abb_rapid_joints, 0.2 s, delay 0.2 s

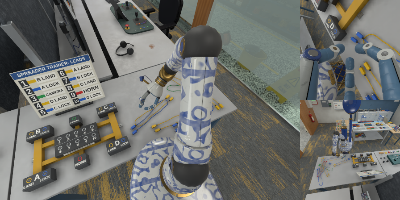R joints 15 35 4 111 36 69 31, 413 77 963, -29 65 -70, 28 -64 -71, 23, tips 0 -20 146, 17 9 146, -17 10 146. Torso joints 569. Base. Camera 10 135 1583, 56 -13 -81, -23 -97 0
MoveAbsJ [14.8,34.5,4.0,111.0,36.3,68.6,31.1], vmax, fine, tool0;
g_MoveTo 23.0;
Set_thumb [0.0,-19.8,146.3];
Set_index [16.6,9.5,146.1];
Set_middle [-17.1,9.6,146.4];
Set_torso [569.0];
Set_base [0.0,0.0,0.0];

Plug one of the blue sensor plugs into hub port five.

MoveAbsJ [13.0,41.3,6.4,116.4,41.2,56.8,25.5], vmax, fine, tool0;
g_MoveTo 22.9;
Set_thumb [0.0,-19.8,146.2];
Set_index [16.8,9.7,146.3];
Set_middle [-16.8,9.5,146.3];
